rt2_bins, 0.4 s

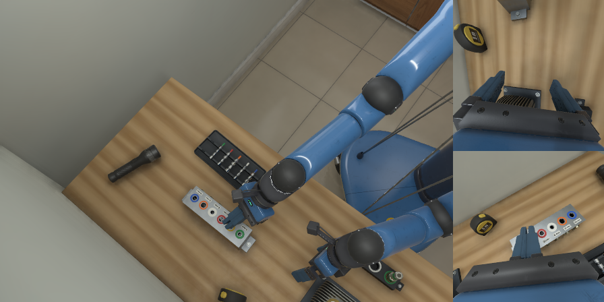R 744 204 119, 65 27 -71, 38 -92 0, 3. L 550 325 79, 39 2 -92, -77 -54 -34, 94. Camera 732 419 1207, 0 -35 -94, -99 10 -4

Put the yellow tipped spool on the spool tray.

0 128 128 143 128 128 128 255 128 128 128 128 128 128 0
